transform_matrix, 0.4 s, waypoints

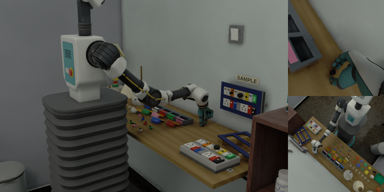R 646 -136 22, 0 0 -100, 88 48 0, 30, tips 15 24 125, 24 70 125, 6 69 125, -10 40 66, -21 39 60. Base. Camera -588 -1439 682, 51 81 -27, 84 -54 -1
matrix: -0.482 0.876 -0.002 0.646 0.876 0.482 0.000 -0.136 0.001 -0.002 -1.000 0.022; gripper: 0.030; thumb: 0.015 0.024 0.125; index: 0.024 0.070 0.125; middle: 0.006 0.069 0.125; ring: -0.010 0.040 0.066; little: -0.021 0.039 0.060
base: 0.000 0.000 0.000

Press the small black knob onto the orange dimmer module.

matrix: -0.481 0.876 0.000 0.647 0.876 0.481 0.000 -0.136 0.000 0.000 -1.000 0.018; index: 0.024 0.069 0.125; ring: -0.010 0.039 0.066
